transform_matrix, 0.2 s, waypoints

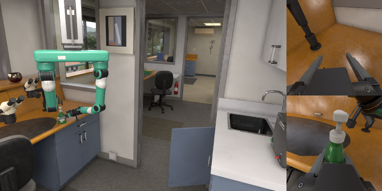R 291 166 811, 41 81 -41, 89 -45 1, 49. L 535 200 872, 84 0 -54, 0 -100 0, 80. Base. Camera -1594 3 1559, 90 -33 -28, -34 -94 3
right matrix: 0.179 0.892 0.414 0.291 0.367 -0.451 0.814 0.166 0.913 0.007 -0.408 0.811; gripper: 0.049
left matrix: 0.540 0.000 0.842 0.535 0.000 -1.000 0.000 0.200 0.842 0.000 -0.540 0.872; gripper: 0.080
base: 0.000 0.000 0.000

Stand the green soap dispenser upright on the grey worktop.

right matrix: 0.179 0.893 0.414 0.297 0.367 -0.451 0.814 0.153 0.913 0.007 -0.408 0.841; gripper: 0.039
left matrix: 0.540 0.000 0.842 0.538 0.000 -1.000 0.000 0.193 0.842 0.000 -0.540 0.887; gripper: 0.040
